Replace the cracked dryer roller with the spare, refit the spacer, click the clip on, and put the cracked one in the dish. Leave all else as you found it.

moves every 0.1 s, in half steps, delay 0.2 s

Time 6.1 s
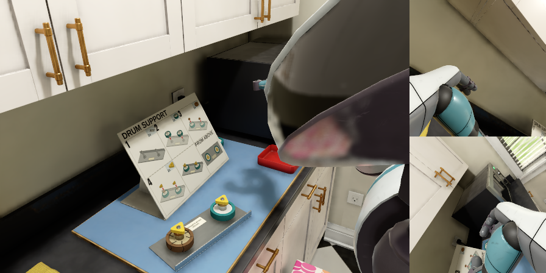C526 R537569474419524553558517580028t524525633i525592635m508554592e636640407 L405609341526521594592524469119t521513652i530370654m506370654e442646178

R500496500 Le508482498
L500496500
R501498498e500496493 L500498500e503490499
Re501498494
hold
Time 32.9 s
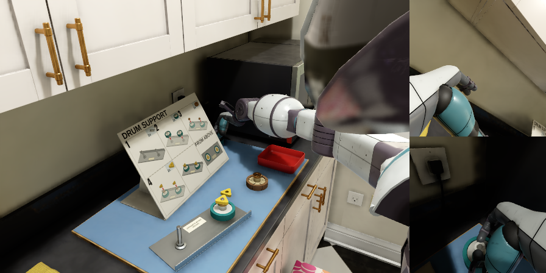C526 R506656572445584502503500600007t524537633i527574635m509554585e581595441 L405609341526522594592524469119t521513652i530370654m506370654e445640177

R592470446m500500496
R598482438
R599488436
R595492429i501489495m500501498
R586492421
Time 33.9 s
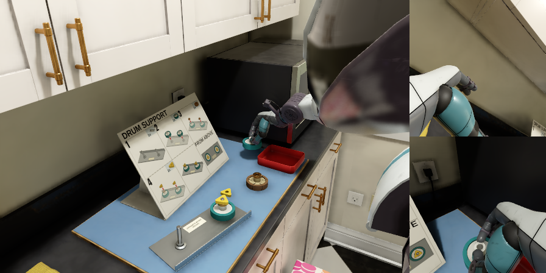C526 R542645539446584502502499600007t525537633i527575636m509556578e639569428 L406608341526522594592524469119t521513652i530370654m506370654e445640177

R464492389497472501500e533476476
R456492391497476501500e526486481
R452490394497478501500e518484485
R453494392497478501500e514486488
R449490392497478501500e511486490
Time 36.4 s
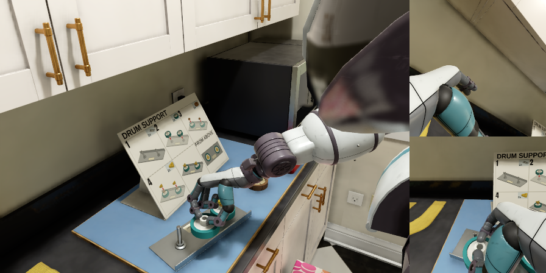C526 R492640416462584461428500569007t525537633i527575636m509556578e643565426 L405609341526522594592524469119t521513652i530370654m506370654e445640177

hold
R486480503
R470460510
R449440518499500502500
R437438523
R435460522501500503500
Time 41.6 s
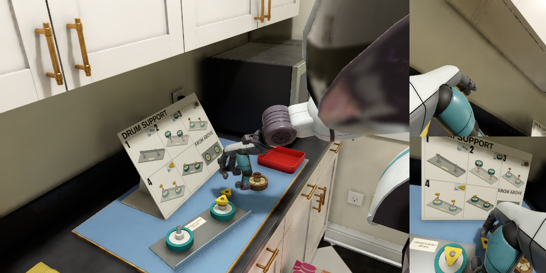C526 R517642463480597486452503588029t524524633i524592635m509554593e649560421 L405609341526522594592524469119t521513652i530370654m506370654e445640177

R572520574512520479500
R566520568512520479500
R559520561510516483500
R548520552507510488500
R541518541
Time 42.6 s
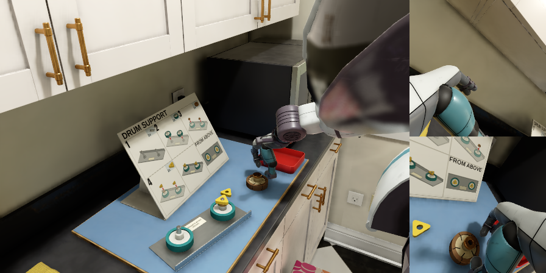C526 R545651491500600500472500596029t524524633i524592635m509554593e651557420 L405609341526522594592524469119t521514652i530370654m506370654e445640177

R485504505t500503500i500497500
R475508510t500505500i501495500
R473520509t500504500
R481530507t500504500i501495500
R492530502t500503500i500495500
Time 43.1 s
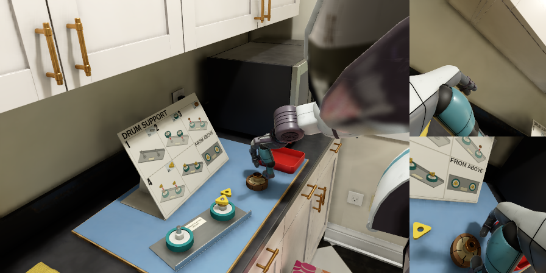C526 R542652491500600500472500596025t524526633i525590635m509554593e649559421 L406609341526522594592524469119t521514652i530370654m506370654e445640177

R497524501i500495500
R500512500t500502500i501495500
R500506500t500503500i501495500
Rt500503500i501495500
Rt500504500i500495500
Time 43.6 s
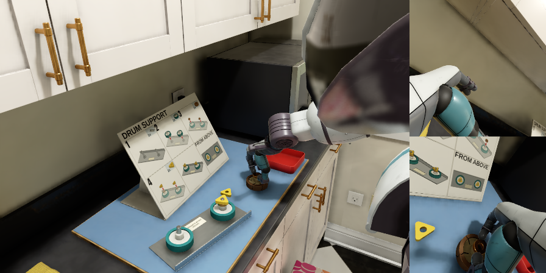C526 R540658492500600500472500596016t524531633i526582635m509554593e646562423 L405609341526522594592524469119t521513652i530370654m506370654e445640177

Rt500499500i500499500
Rt500502499i500498498m500500498
Rt500504498i501495497m500499496
R500486500t500506498
R500462500t500506498i501493498m500500496
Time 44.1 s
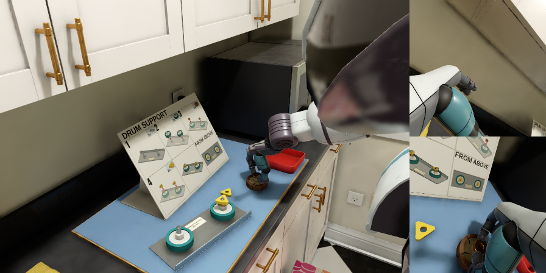C526 R540658492500600500472500596012t524534633i526578635m509554592e646562423 L405609341526522594592524469119t521513652i530370654m506370654e445640177

R496440495m500500496
R487432483m500500496
R469442462500494500500m500500496e508500495
R448458440500486500500
R433478422500480500500m500500496
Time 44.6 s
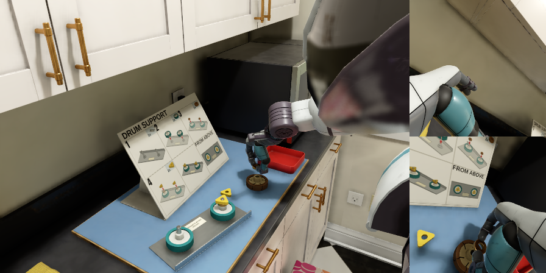C526 R538646490500600500472500596010t524535633i526578635m509554585e648560422 L405609341526522594592524469119t521513652i530370654m506370654e445640177

R428494414498478499500
R426502413498478499500
R426502413499478502500m500501498
R427504411499480502500
R427504411500480500500
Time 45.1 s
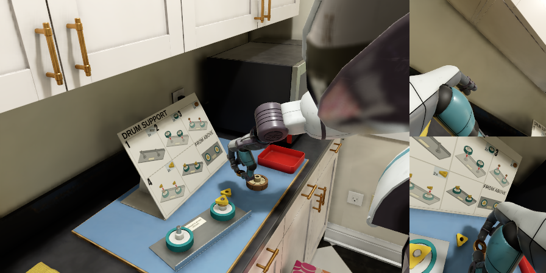C526 R521643471500600500456500590010t524535633i526578636m509554580e645563424 L405609341526522594592524469119t521513652i530370654m506370654e445640177

R425504412500480500500
R426504413498480499500
R426506413498480499500
R426504413499478502500e438538525
R428504414499478502500
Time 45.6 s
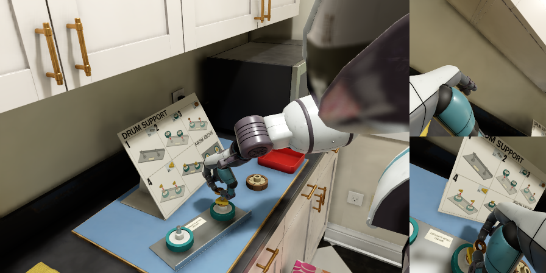C526 R503644449500600500441500581011t524535633i526578636m509555579e635571431 L405609341526522594592524469119t521513652i530370654m506370654e445640177

R430504418499476502500
R440508426500480500500
R452506440
R469504462
R484502483
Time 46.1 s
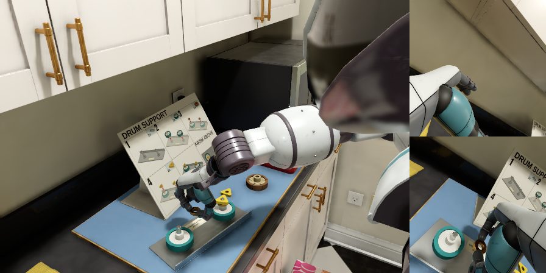C526 R486645429500600500428500569011t524535633i526578636m509555579e619582436 L405609341526522594592524469119t521513652i530370654m506370654e445640177

hold
hold
hold
R488484493
R476470485499500497500
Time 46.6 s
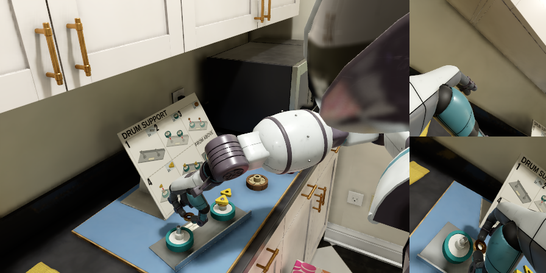C526 R483646426500600500428500569011t524535633i526578636m509555579e614585438 L405609341526522594592524469119t521513652i530370654m506370654e445640177

R466472482500500496500
R466494482
R475524487501500498500
R486544492e478516501
R497544498
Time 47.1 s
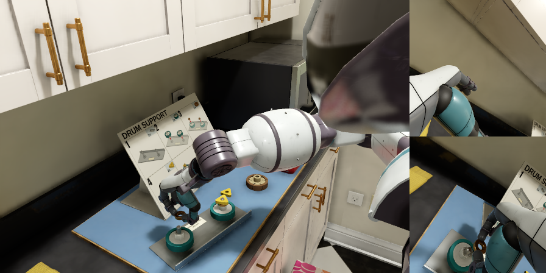C526 R477642422502600500428501569011t524535633i526578636m509555579e606588439 L405609341526522594592524469119t521513652i530370654m506370654e445640177

R498530499
R500522500
R501522498
R500522500
R500518500
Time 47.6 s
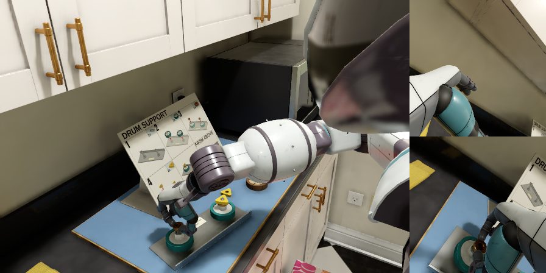C526 R476651422502600501428501569011t524535633i526578636m509555579e604591439 L405608341526522594592524469119t521513652i530370654m506370654e445640177

R500510500
R500504500
hold
hold
Rt500502499i501496498m500501500
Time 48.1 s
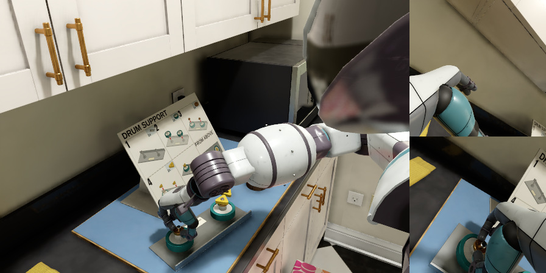C526 R476654422502600501428501569011t524535633i526578636m509555579e604592439 L405609341526522594592524469119t521513652i530370654m506370654e445640177

R500502500t501500500i500499500m500500501
Rt500499500i500501500m500499500
Rm500499500
Rt500499500i500501500
Rt500498500
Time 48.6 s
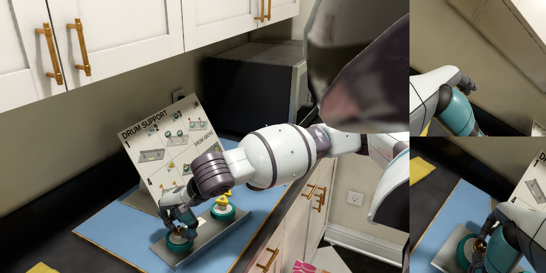C526 R476654422502600501428501569012t525534633i526579636m509554579e604592439 L405609341526522594592524469119t521513652i530370654m506370654e445640177

Rt500494501i499505499
Rt500490501i499511499m500500506
R500492500t500499499i500504499m500500507
R500470500t500499499i500503500m500500508
R500446500t500497499i500503500m500500507
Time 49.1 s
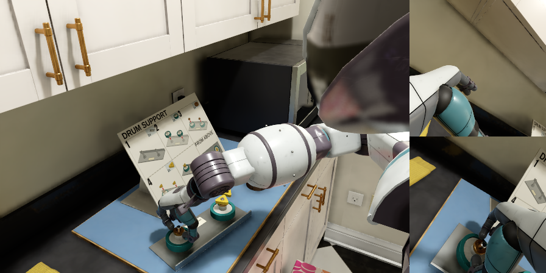C526 R476654422502600501428501569024t524526634i525587635m509554583e604592439 L405609341526522594592524469119t521513652i530370654m506370654e445640177

R501422503t498492506i498507503m500500506
R509420512501500498500t497495505i498507504
R524434533501502498500t500498503i499504503
R541462555500504500500t500500499e556458492
R555486575499510502500t501500499e574456486
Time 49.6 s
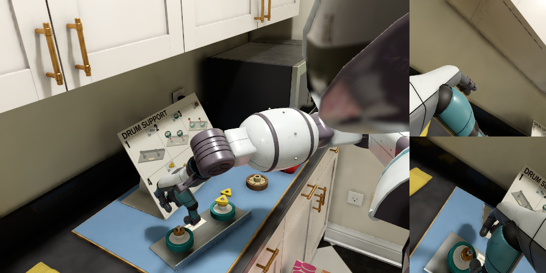C526 R477639423502600501428501569033t522521638i524594638m509554592e605588440 L405609341526522594592524469119t521513652i530370654m506370654e445640177

R565502586499514502500e580458481
R567518590498514499500
R565518589500512500500
R562522587499512502500
R565522586501512503500
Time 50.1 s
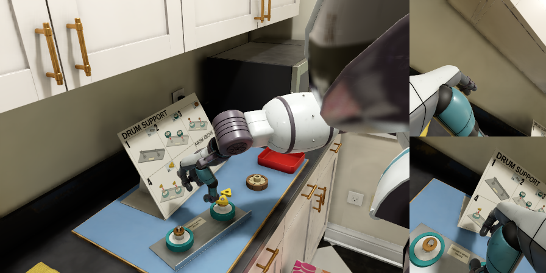C526 R491637442502600500434501575033t524521637i524595639m509554592e621578436 L406608341526522594592524469119t521513652i530370654m506370654e445640177

R564522588501512503500
R565524586500512500500
R563528585500514500500
R560538583500514500500
R555552575501510503500
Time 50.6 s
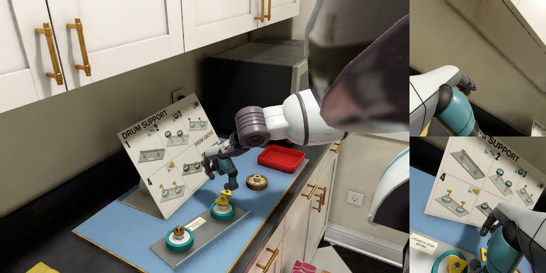C526 R507643464501600500442501582033t524521637i524595639m509554592e635571430 L405609341526522594592524469119t521514652i530370654m506370654e445640177

R545560560
R528560538
R513548517
R501528503
hold
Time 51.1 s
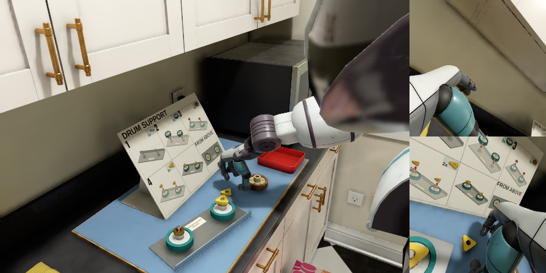C526 R518656479499600500447500585033t523521637i524595639m509554592e640568428 L406609341526522594592524469119t521513652i530370654m506370654e445640177

hold
hold
R486506503500504500500t500501498i500499498
R474514505500508500500t501505496i501495496
R471524506500508500500
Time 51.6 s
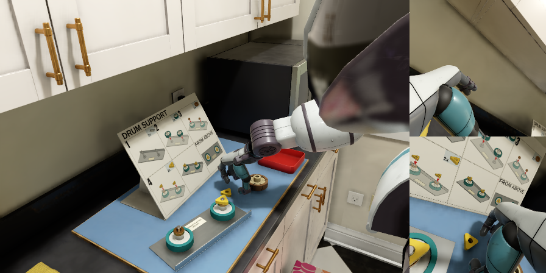C526 R518658479500600500447500585033t523521637i524595639m509554592e639569428 L405609341526522594592524469119t521513652i530370654m506370654e445640177

R479530504t501504498i501496498
R490530501501502498500i501496500
R497524501i501495500
R502512501t499503500i500495500
Rt499505500i500495500
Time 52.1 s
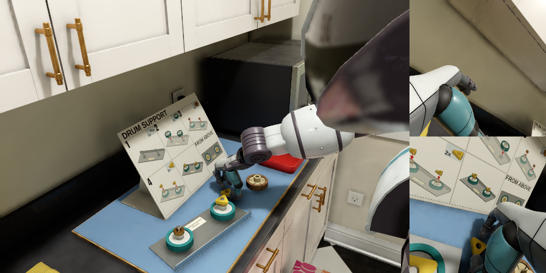C526 R513664480500600500451500587024t525527633i525588635m509554592e634574431 L405609341526522594592524469119t521513652i530370654m506370654e445640177

Rt500504500i501495500
Rt500503500i500495500
Rt500501500i500495500
Rt500500499i500499499
Rt501502499i501498499m500500498
R500488500m500500496
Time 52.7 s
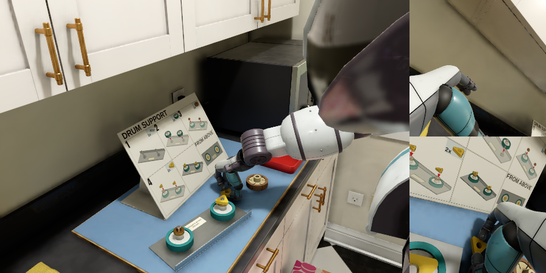C526 R513665480500600500451500587016t524531633i526580636m509554592e633575431 L405609341526522594592524469119t521514652i530370654m506370654e445640177

R500464500t500503499i500496499
R498434496t500503499m500500496
R495412492m500500496
R484412472500498500500t500503499i501494498m500500496
R470428442500492500500
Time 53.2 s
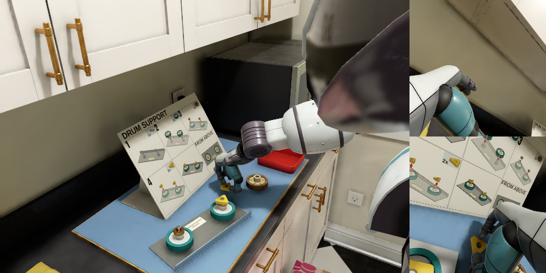C526 R513657480500600500451500587015t525532634i526581636m509554587e635573430 L405609341526522594592524469119t521513652i530370654m506370654e445640177

R456452415498486499500t500504498i501493498m500500497
R449470403498484499500
R445484399498482499500i501493497m500500497
R446490397500482500500e467518515
R447492395500484500500t499505498m500501497e464518518
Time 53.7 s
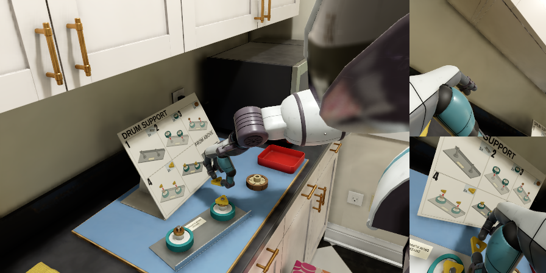C526 R504642462500600500444500583015t525532634i526581636m509554582e634572431 L405609341526522594592524469119t521513652i530370654m506370654e445640177

R446490397499484502500
R447496395498482499500
R447500398498480499500
R452510410498484499500
R463520433
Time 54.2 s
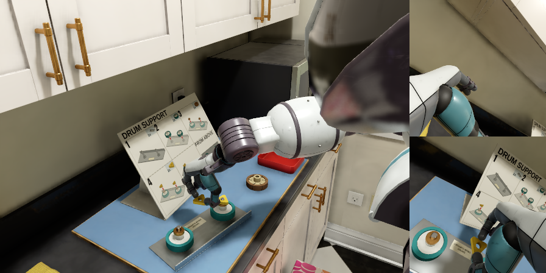C526 R490641436500600501432499573015t524532634i526581636m509555579e624577435 L405609341526522594592524469119t521513652i530370654m506370654e445640177

R480520460
R493512481499498502500
hold
hold
hold
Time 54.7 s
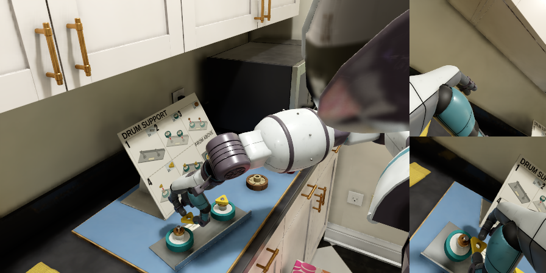C526 R484644424500600500428500569015t524532634i526581636m509555579e615584438 L405609341526522594592524469119t521513652i530370654m506370654e445640177

R489482498498500499500
R480464495495500497500
R470458491493500496500e460498511
R467474489491500495500
R473508491
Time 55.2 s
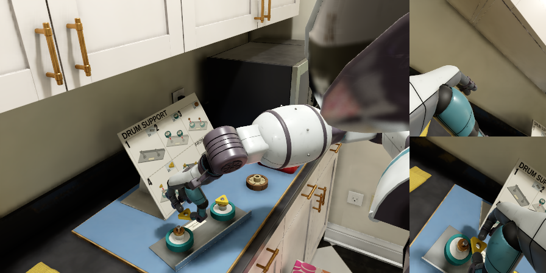C526 R481639423500600498427502569015t524532634i526581636m509555579e613584438 L405609341526522594592524469119t521513652i530370654m506370654e445640177

R483538494
R493552496
R497544498
R500532500
R500522500
